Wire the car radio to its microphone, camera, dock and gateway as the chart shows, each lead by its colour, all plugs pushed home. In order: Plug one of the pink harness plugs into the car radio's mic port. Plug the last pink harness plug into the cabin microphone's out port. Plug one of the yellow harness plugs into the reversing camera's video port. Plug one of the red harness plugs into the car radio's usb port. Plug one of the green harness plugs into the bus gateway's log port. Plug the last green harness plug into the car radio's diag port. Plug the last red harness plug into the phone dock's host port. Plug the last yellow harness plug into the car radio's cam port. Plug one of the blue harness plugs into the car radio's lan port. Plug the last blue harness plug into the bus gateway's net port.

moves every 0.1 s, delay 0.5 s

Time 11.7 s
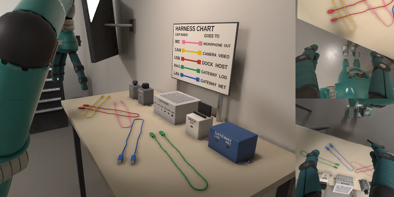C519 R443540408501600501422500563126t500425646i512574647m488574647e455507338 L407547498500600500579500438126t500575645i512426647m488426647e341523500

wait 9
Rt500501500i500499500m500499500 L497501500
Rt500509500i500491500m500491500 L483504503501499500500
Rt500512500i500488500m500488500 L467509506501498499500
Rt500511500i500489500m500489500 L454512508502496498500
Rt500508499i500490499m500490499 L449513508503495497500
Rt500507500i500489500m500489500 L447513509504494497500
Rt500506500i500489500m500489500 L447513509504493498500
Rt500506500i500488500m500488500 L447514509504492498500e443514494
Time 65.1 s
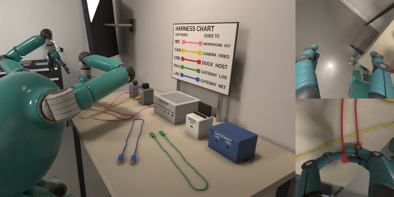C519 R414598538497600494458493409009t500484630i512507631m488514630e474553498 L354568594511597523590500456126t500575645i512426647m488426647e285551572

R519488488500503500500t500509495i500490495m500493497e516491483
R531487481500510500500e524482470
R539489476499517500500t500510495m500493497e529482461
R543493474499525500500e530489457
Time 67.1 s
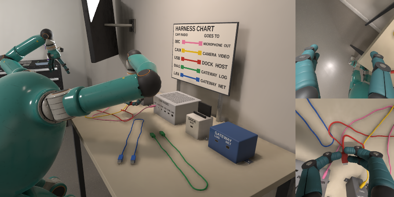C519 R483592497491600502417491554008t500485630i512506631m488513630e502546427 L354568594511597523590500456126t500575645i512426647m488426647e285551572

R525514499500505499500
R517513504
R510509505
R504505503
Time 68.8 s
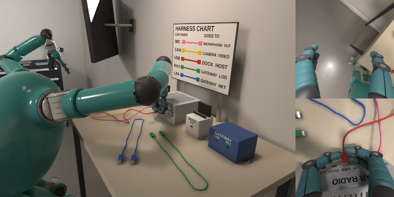C519 R515598489493600503456495590008t500485630i512506631m488513630e501550416 L354568594511597523590500456126t500575645i512426647m488426647e285551572

R506499503
hold
hold
hold
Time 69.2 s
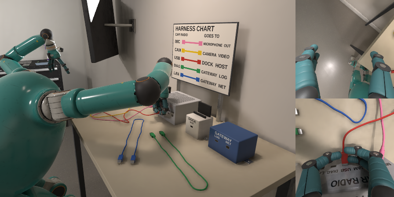C519 R516599489493600503456495590008t500485630i512506631m488513630e501551417 L354568594511597523590500456126t500575645i512426647m488426647e285551572

R506500503t500513492i500488493m500491496
R508499504t500514492i500487493
R508500505t500514491i500487492e501498506
R509500505e501498506
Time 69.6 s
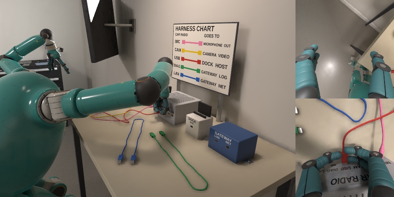C519 R516599490493600502456495590008t500485630i512506631m488513630e502551417 L353568594511597523590500456126t500575645i512426647m488426647e285551572

Re501499505
hold
hold
R505500502
R502500501i500487492m500491495
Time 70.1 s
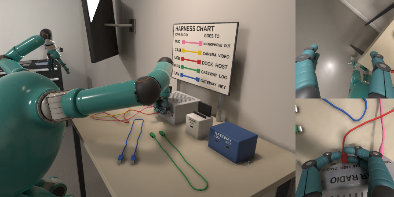C519 R517599490493600502455495589008t500484630i512506632m488512630e502551418 L353568594511597523590500456126t500575645i512426647m488426647e285551572

R501500501t500510494i500493495m500494497
Rt500503498i500504498m500501500
Rt500497499i500511499m500505501
Rt500496499i500512499m500506500
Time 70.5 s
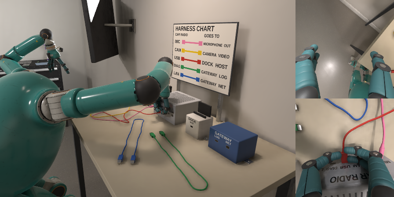C519 R517599490494600503454495589008t500484630i512506632m488512630e501550418 L353568594511597523590500456126t500575645i512426647m488426647e285551572

Rt500496500i500511500m500505500
Ri500505500m500505500
Rt500499500m500505501
hold
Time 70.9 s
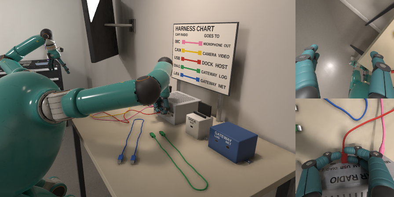C519 R517599490494600503455495589009t500484630i512507631m488513630e501550417 L354568594511597523590500456126t500575645i512426647m488426647e285551572

Rt500501500
hold
hold
R500499500501497498500
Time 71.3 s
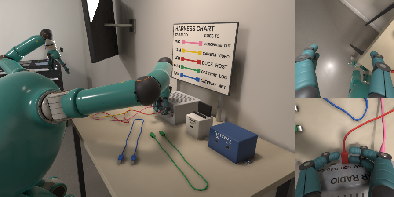C519 R517599490494600503455495589020t500480630i512518630m488517630e501550417 L354568594511597523590500456126t500575645i512426647m488426647e285551572

R499499499502493496500t500504500i500496501m500498501
R499499499501494497500t500505500m500495500
Ri500495500
Rt500499500i500494500m500494500
Ri500494500m500495500
Ri500495500m500500499
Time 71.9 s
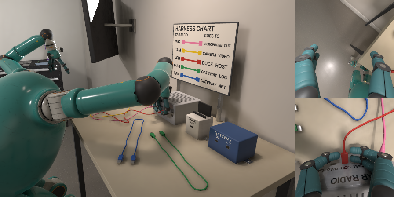C519 R517599490495600504453494588021t500481630i512519630m488519631e501550417 L354568594511597523590500456126t500575645i512426647m488426647e285551572

Ri500494499m500501499
Ri500494500
Rt500503499i500499499m500497499
Rt500508496i500496497m500493497
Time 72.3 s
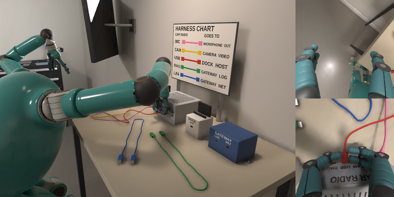C519 R517599490498600505448495586013t500484630i512514631m488515631e501550415 L354568594511597523590500456126t500575645i512426647m488426647e285551572

Rt500512493i500493494m500490495
Rt500512493i500491494m500490495
Rt500513493i500490494m500490495
hold
